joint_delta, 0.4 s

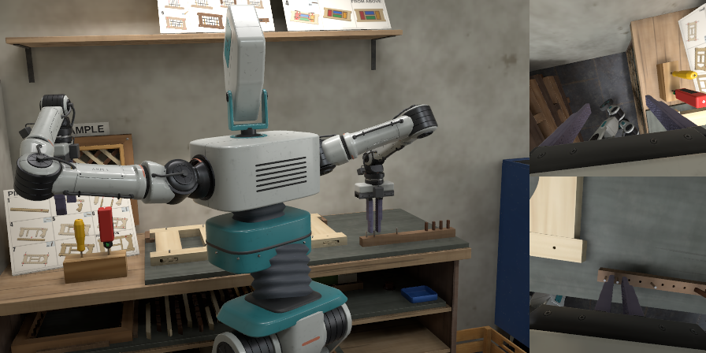R joints 63 137 -92 123 -84 62 9, 108 -561 76, 0 0 -100, -43 -90 0, 18. L joints 150 81 -119 110 -70 115 -87, 330 419 306, 0 0 -100, 88 -47 0, 128. Torso joints 332. Base. Camera -1072 835 620, 78 -60 -19, -62 -79 -4

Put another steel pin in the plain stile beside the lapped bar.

R500500500500500500500482 B500500500
